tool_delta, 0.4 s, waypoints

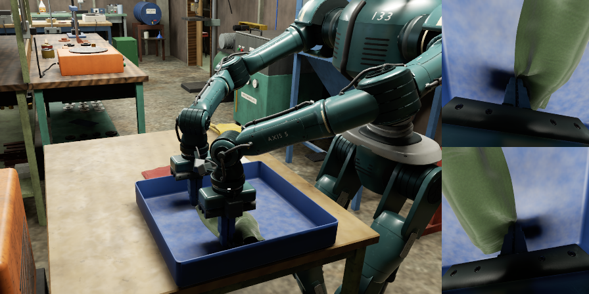R -57 500 893, 0 100 1, -91 1 -41, 2. L 19 501 725, 0 100 0, 93 1 37, 2. Base. Camera 518, 1 37 93, 100 -2 0

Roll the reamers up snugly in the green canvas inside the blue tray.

R499492482501500500501 L498506482500500499501 B500500500
